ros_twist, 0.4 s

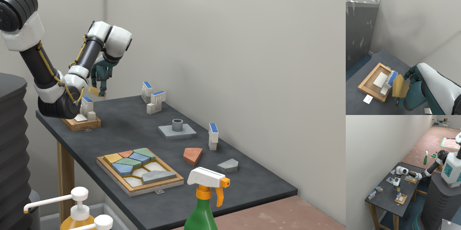R 504 -168 128, -5 4 -100, 65 76 0, 32, tips 15 14 125, 15 78 125, 7 45 64, -10 41 58, -22 41 52. Camera -1172 -1013 764, 88 30 -36, 34 -94 4

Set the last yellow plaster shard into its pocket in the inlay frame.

twist: {linear: {x: -0.145, y: -0.164, z: -0.053}, angular: {x: -0.40, y: -0.30, z: -0.93}}
gripper: {position: 0.017}
thumb: {thumb_x: 0.000, thumb_y: 0.000, thumb_z: 0.000}
index: {index_x: 0.000, index_y: 0.000, index_z: 0.000}
middle: {middle_x: 0.000, middle_y: 0.000, middle_z: 0.000}
ring: {ring_x: 0.000, ring_y: 0.000, ring_z: 0.000}
little: {little_x: 0.000, little_y: 0.000, little_z: 0.000}
